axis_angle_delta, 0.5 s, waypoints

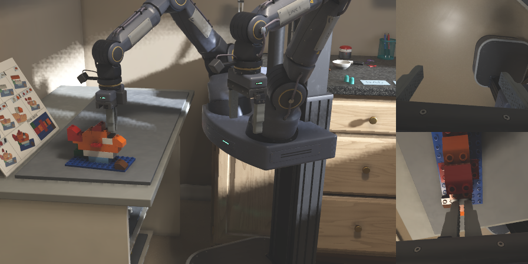R 536 15 133, -1 0 -100, -60 -80 1, 6. L 301 391 241, 0 0 -100, 0 -100 0, 110. Base. Camera 879 1396 632, -39 -86 -34, -91 41 1

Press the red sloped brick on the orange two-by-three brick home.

right position: 0.4 -0.2 3.3; gripper: 0.8
left position: 0.0 0.0 0.0; rotation: 0.85 -0.53 0.00 0.1
base: 0.0 0.0 0.0
